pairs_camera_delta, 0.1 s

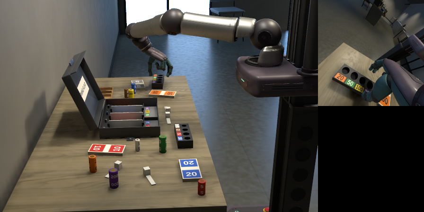R 3 -155 2024, 2 93 37, 100 2 -9, 66, tips 15 6 124, 24 87 126, 6 87 125, -10 41 66, -21 39 59. Base. Camera 671, -1 -93 -37

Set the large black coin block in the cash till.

position x=-4 y=+7 z=+5 rotation rx=+0.0 ry=-0.4 rz=-0.2 grip=-1 thumb thumb_x=+0 thumb_y=+0 thumb_z=+0 index index_x=+0 index_y=+0 index_z=+0 middle middle_x=+0 middle_y=+0 middle_z=+0 ring ring_x=+0 ring_y=+0 ring_z=+0 little little_x=+0 little_y=+0 little_z=-1 | base forward=+0 left=+0 turn_left=+0.0
